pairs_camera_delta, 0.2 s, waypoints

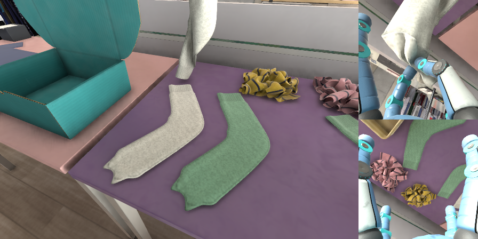R 469 -169 62, 0 74 67, -93 -25 28, 126, tips 0 -73 123, 72 0 123, 0 72 123, -72 0 123. L 26 -367 356, 27 32 91, -44 88 -19, 1, tips 0 3 123, 75 0 122, 0 -12 123, -75 0 122. Base. Head 22 42. Camera 1090, 0 -74 -67

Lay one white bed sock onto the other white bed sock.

R: position x=+0 y=+0 z=+0 middle middle_x=+0 middle_y=+0 middle_z=+0 ring ring_x=+0 ring_y=+0 ring_z=+0 | L: position x=-1 y=+15 z=+4 rotation rx=-0.6 ry=-0.3 rz=+0.4 grip=-1 thumb thumb_x=+0 thumb_y=-24 thumb_z=-19 index index_x=+0 index_y=+0 index_z=+0 middle middle_x=+0 middle_y=+34 middle_z=-27 ring ring_x=+0 ring_y=+0 ring_z=+0
